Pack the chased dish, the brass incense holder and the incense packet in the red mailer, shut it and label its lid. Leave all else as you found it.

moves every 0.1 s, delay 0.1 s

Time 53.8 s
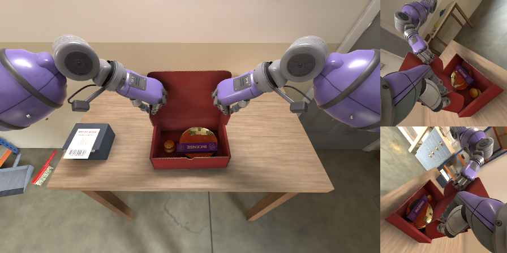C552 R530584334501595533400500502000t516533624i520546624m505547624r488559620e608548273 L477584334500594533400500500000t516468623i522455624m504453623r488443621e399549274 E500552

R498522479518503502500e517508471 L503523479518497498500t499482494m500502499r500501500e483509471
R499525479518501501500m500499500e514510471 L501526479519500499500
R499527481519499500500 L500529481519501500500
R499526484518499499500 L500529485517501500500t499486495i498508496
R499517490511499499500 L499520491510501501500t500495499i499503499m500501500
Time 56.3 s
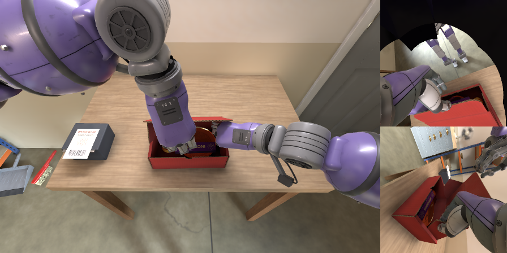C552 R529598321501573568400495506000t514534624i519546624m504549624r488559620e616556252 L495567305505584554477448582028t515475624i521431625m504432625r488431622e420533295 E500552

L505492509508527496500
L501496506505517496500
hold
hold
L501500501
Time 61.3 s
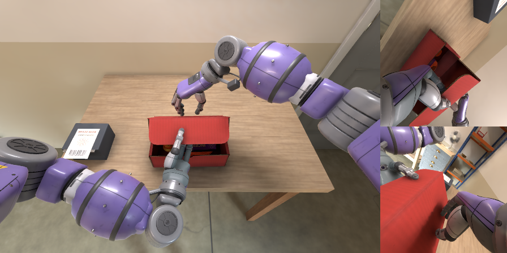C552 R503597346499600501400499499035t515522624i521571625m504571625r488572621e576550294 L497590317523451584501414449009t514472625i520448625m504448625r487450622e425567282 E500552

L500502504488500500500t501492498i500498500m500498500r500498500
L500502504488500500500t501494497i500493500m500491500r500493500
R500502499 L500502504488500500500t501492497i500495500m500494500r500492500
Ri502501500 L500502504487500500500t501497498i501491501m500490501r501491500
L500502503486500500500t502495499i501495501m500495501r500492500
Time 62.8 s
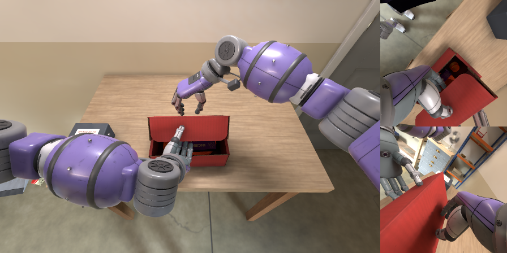C552 R503597346499600501400499499034t515522624i521571626m504571625r488572621e576550294 L497595317523514596500401514048t514487624i521425626m504424625r487424622e419557286 E500552

R500504497499499499500 L500496502479500499500
L500495502479500500500t504496500
R500505496 L500495502478500500500t504495500
L500496502478500499500t504494501
R500505496i502502500 L500497500479499499500t504495501
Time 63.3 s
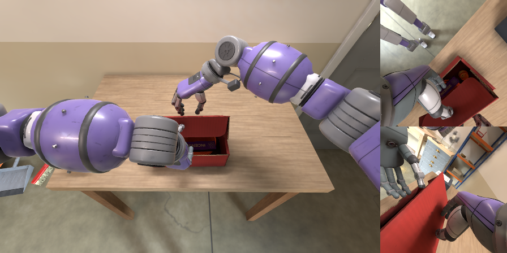C552 R503597345499600501400499499035t515522624i520571626m504571625r488572621e576550294 L497594316523547585500412548048t514487624i521424626m504424625r487424622e417550289 E500552

R500506495 L500499497480499499500t504496501
R500508493 L501506492485500499500t504499500
R500509492i503502500 L501514487490500499500t504501500
R500510492 L501520485496500499500t503504500
R500511492 L500522487500500500500t503505501
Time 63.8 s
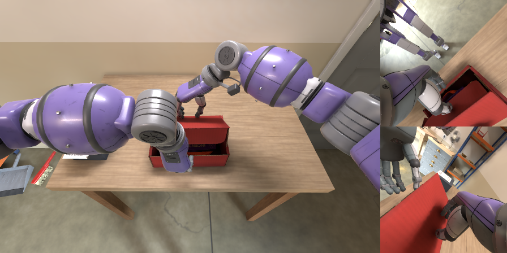C552 R503599343499600501400499499035t515522624i521572625m504571625r488572621e577551293 L497599310523567571499427569040t516479624i521424626m504424625r487424622e417549289 E500552

R500512493i502501501 L500524489501500500500t502506501
R500512493i501501501 L501523492502500499500t502507501
R500510495 L500516495t502508500
L500506498t501508500
Lt501508500
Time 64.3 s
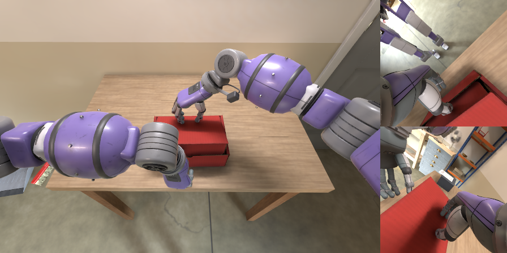C552 R503603341499600501400499499035t515522624i522571625m504571625r488572621e578553292 L497609306523565573499425567042t517481624i521424626m504424625r487424622e417555286 E500552

Lt501508500
Ri501502501 L500498501t500508500
L498496493500500500500t500509501
R500505496i500502501 L493494485501499500500t499503501i500503500m500503500r500502500
R501507490 L476497487505498501500t499492501i500506500m500505500r500505500
R502507483 L458501494508497501500t499487500m500505500r500505500
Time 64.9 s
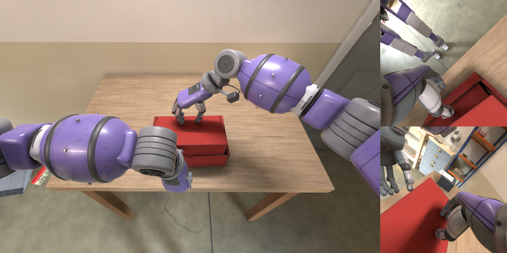C552 R503603341499600500400499499035t515522624i522571626m504571625r488572621e578554291 L496608302522564573499425566050t516489625i521424626m504424625r487424622e416556285 E500552

R502507477 L449503498509497501500t499488500i500506500m500505500r500505500
R501506473e516502491 L446503500510497502500t500494499m500504500r500505500
R501506471i501501500 L445504504511496503500t501496499i500504500m500502500
R501505471 L446504508511496503500t501489497i500507498m500504499r500502500
R501509475i501500500 L447504506510497502500t500499500i501500500m500501500
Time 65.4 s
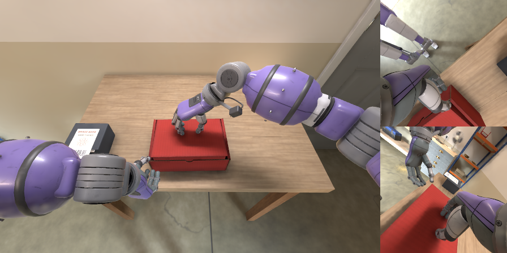C552 R503605330499600501400499499035t515522624i521572626m504571625r488572621e585555287 L470609302516551585498415552027t515474624i521433626m504432625r487432622e394550267 E500552

R501512479 L445504503511497502500t500502501i500498500
R501511486 L445504496511496502500
R501503495 L446504492511496502500
R501492498i500500499 L447504494510496502500t500501500
R502481500 L445505498510496503500
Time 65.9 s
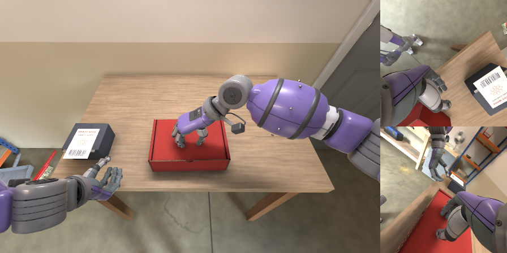C552 R504608322500600501400500498035t514522624i522572626m504571625r488572621e589557284 L441611303509534594498406534026t515473625i521433625m504433625r487432622e380538242 E500552

R514477511 L446504500510497503500
R530481522i499500500 L448504500510497502500
R539485528 L466503500507498501500
R539486528 L488501500
R538486528e509486500
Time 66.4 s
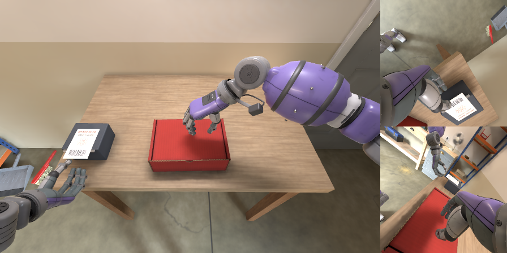C552 R512599327500600500400500498035t515522624i521572625m504571625r488572621e594552284 L416612303502518598500402518026t515474625i521432625m504433625r487432622e377527228 E500552

R537486527
R524491517
R509497506
hold
hold
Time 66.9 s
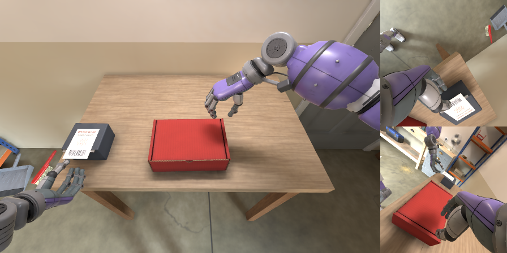C552 R529593339499600500400499498035t515522624i521572625m504571625r488572621e596547284 L415612303502517598500402517026t515474625i521432625m504433625r487432622e377527228 E500552

L500500509
L500500517t500497500i500503500m500503500r500503500
L500500521t500494500i500505500m500505500r500505500
L501501519m500505500r500505500
L501500512t500495500i500505500m500505500r500505500
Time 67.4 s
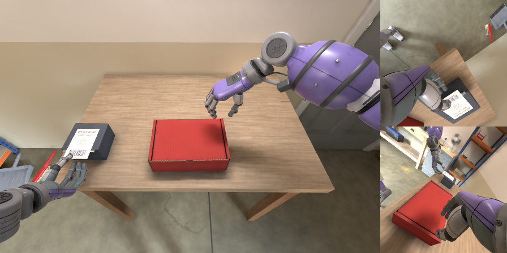C552 R529593339500600500400500498035t515522624i521572625m504571625r488572621e597547284 L415612308502517598500402517022t515471625i521435625m504435625r487435622e377529230 E500552

Lt500495500i500505500m500505500r500505500
Lt500495500i500505500m500505500r500505500
Lt500495500i500505500m500505500r500505500
Lt500495500i500505500m500506500r500505500
Lt500495500i500505500m500506500r500505500
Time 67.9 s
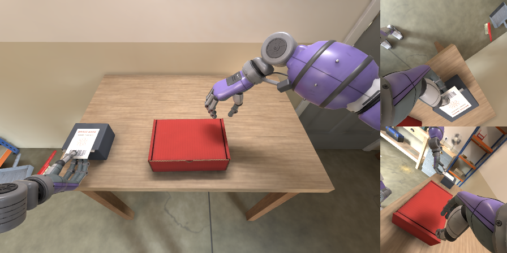C552 R529593339500600500400500498035t515522624i521572625m504571625r488572621e597547284 L415612311502517598500402517008t515464625i521441625m504442626r487442622e377530232 E500552

Lt500495500i500506500m500505500r500505500
Lt500497499i500502499m500502499r500506500
Lt500493497i500503498m500502498r500505500
Lt501489495i500505497m501503497
L500500499t501488496
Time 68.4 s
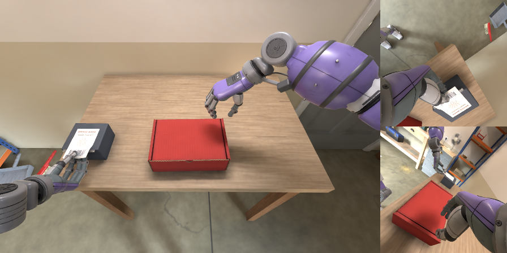C552 R529593339500600500400500498035t515522624i521572625m504571625r488572621e597547284 L415612311502517598500402517000t515460625i521447625m504447626r487450622e377530232 E500552

L500496493t501490496
L499491486
L499483480t501491497i499506498
L500474481m500504499
L504469488e500482478
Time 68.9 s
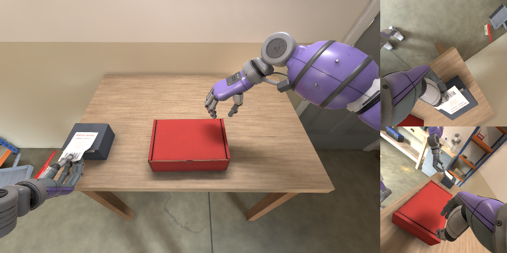C552 R529593339500600500400500498035t515522624i521572625m504571625r488572621e597547284 L415609308502518598500402518000t516458624i521447625m504447625r487452622e377526227 E500552

L509469498499500500500
L521476516498499500500
L533488529496499500500
L543493532495500500500
L545495526495500500500
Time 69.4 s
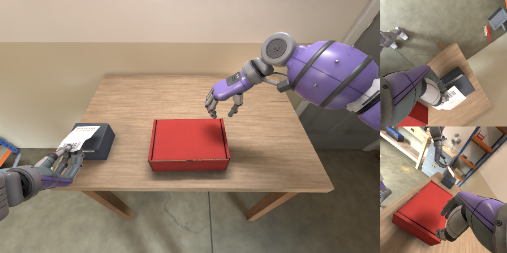C552 R529593339500600500400500498035t515522624i521572625m504571625r488572621e596547284 L421596308501520598500402520000t516458624i521447625m504447625r487452622e377525228 E500552

L547496519495499500500
L550496513495499500500
L554496507495499500500e526527557
L554496501494499500500
L554495498494500500500
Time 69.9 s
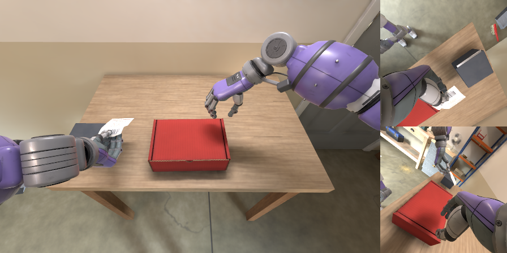C552 R529593339500600500400500498035t515522624i521572625m504571625r488572621e597547284 L449593319501530595500405530000t516458624i521447625m504447625r487452622e385541256 E500552

L555495496494500500500
L553495497494499500500
L553496498494499500500
L554496503494499500500
L553496508494500499500
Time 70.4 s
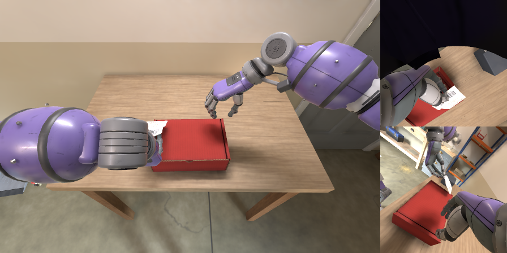C552 R529593339500600500400500498035t515522624i521572625m504571625r488572621e597547284 L475591317499540592500408540000t516458624i521447625m504447625r487452622e410552282 E500552

L554495511494500499500
L549496511494500500500
L531497506496500500500
L512498502
hold
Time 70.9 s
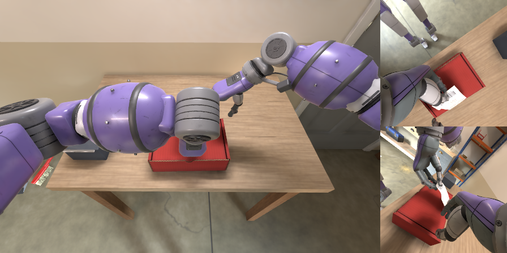C552 R529593339500600500400500498035t515522624i521572625m504571625r488572621e596547284 L502590321499550587500413550000t516458624i521447625m504447625r487452622e435554294 E500552

hold
hold
hold
L499508500498500500500
R496501500 L499515499496500500500
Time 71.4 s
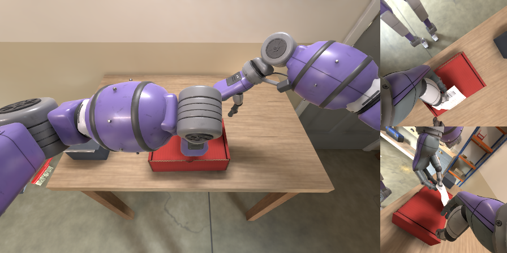C552 R529593339500600500400500498035t515522624i521572625m504571625r488572621e596547284 L503589321499550587499413550000t516458624i521447625m504447625r487452622e435554294 E500552

R479508502 L499518499495500500500
R461514504 L500517499495500500500
R453517504 L499517497494500500500
R454518503 L500517494493500499500
R462520500 L500516493492500499500
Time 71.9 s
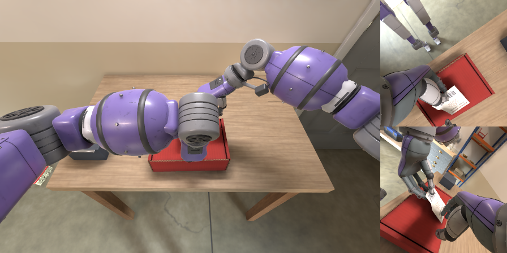C552 R518597340500600500400500498035t515522624i521572625m504571625r488572621e587551288 L503597320498556583500417556000t516458624i521447625m504447625r487452622e435557293 E500552

R471521498e480508506 L500515494492500500500
R484519498 L500509497495500500500
R493516498 Lt501494498i500505498
R498510498 Lt500498499i500502499m500501499
Ri500501500 Lt500501500i500499500m500499500r500499500
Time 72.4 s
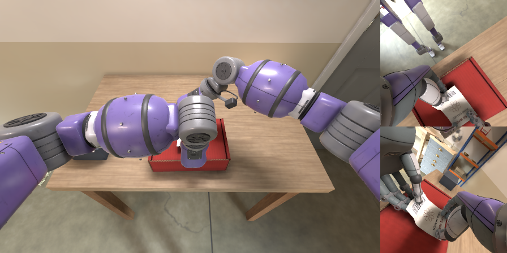C552 R502607340500600500400500498036t515521624i521572625m504571625r488572621e578555291 L502604318499566576499424566000t516458624i521447625m504447625r487452622e435560291 E500552

R501507499t501507499i500498500m500499500 Lt500501500i500498500m500498500r500498500
Rt502513498i500495499m500498499 Lt500502500i500497500m500498500r500497500
Rt502518497i500492499m500496499 Lt500503500i500497500m500498500r500497500
Rt502517497 Lt500506500i500494500m500494500r500493500
Rt500500501i500504501m500502501 Lt500507500i500492500m500493500r500487500
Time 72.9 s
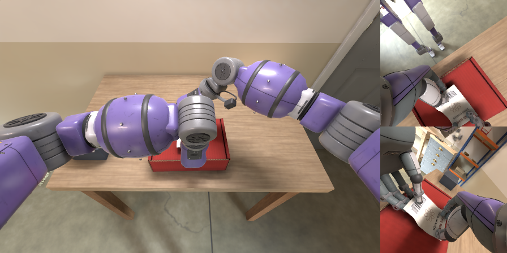C552 R502607340501600501400501498033t515521624i521569625m504570624r488572621e578555291 L502604318499566576499424566001t516460624i521445625m504445626r487449622e435560291 E500552

Rt500495501 Li500492500r500490500
Rt500491502m500504502 Li500493500
Rt499491501i500506501m500504501
Rt499491501 L500499499t500501500
Rt499491501i500505501m500504501 L500498499i500502500
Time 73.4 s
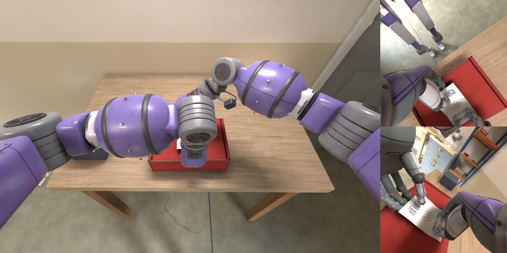C552 R502607340500600501400500498028t516526624i521569625m504569625r488572621e578555291 L503604318499565576499424565017t516468624i521435625m504438626r487438622e435560291 E500552

Rt499490501m500504501 L500498498499500500500i500504500
Rt499491502i501505501 L500499496498500500500m500500499
Rt499491502m500504502 L500499493
L500500491
L501501488
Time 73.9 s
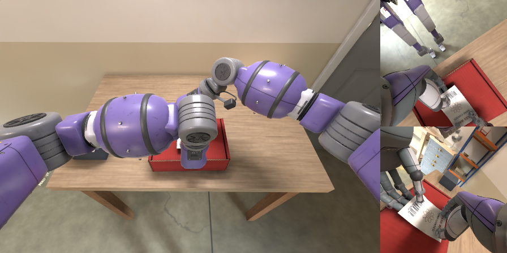C552 R502607340499600501400499498034t515523624i521572625m504572625r488572621e578555291 L502604316499567575499425567016t516468624i521438625m504438625r487438622e435560291 E500552

Rt499492501m500502501 L501501484
Ri499498500 L501499481
Ri499497500 L500499480
L500499487
Ri500497500
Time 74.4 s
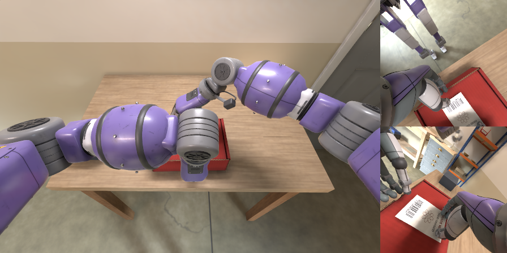C552 R502607340500600501400500498035t515522625i521573626m504572625r488572621e578555291 L503604307499567575499425567016t516468624i521438625m504438625r487438622e435562290 E500552

Ri500498499
Ri500498499
R504507498m499501500 L501500500e500497502
R504507489t500492500i500501500 L501499494e501492505
R504507480t500492500 L501497487e501488507
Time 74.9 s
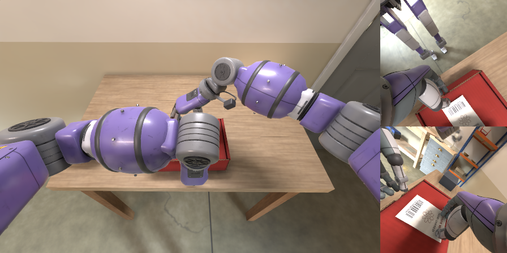C552 R502607340500600501400500498034t515522625i521570625m504572626r488572621e578555291 L503603305499567575499425567016t516468624i521438625m504438625r487438622e435562290 E500552

R504507474 L501494482e502487508
R503507473t504496500 L497491481e501486507
R503506472t504500501m501500501 L483487486e486484503
R503506472t506502501 L467484493t499503500i500497500m500497500r500497500e468474500
R502505473t505504500 L458484500e457472495
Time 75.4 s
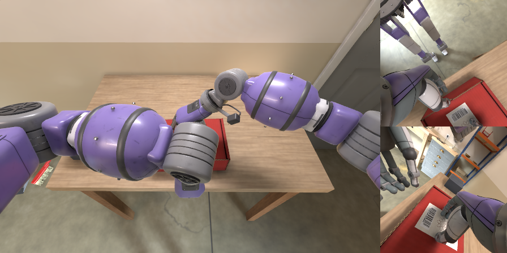C552 R502608328500600501400500498042t513514624i521571625m503572625r488572621e585556287 L500600297499566575499425566016t515468624i521438625m504438625r487438622e433555293 E500552

R503505475t505505500 L457486506t500504500i500496500m500497500r500496500
R508505481t505506500 L456488515t500506500i500495500m500495500r500495500
R514505490t504505500 L456489522t500503500i500497500m500497500r500497500
R515505502t503504500 L456489522t500508500i500493500m500492500r500492500
R513505512 L455489519t500503500i500497500m500497500r500497500
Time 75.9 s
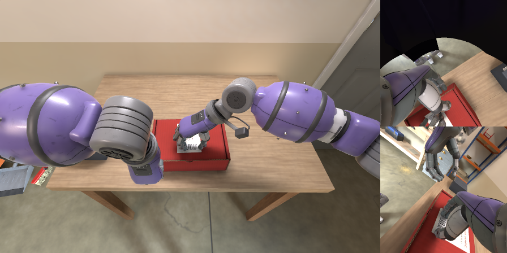C552 R505608319499600501400499498035t517522625i521571625m504573626r488572621e592557283 L477592302499567574499426567028t515474624i521432625m504432625r487432622e409542285 E500552

R509504522499501499500t498500499 L456490515t500508500i500492500m500493500r500492500
R505504529t496499500m500499501 L455489512t500503500i500498500m500498500r500498500
R502504532t495498500m500500501 L456489508t500507500i500493500m500493500r500493500
R502504532 L459491504t500509500i500492500m500491500r500492500
R502504532t496499500 L475494502
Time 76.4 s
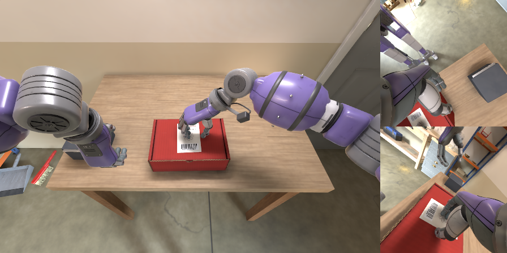C552 R508608331499600500400499499033t517523624i521571625m505570625r488572621e588556285 L451586310499567574499426567044t515483624i521424625m504423625r487423622e389533267 E500552

R502504530m499503501e482495512 L491498501
R502504520t496498500
hold
Ri500500501m499504502
hold
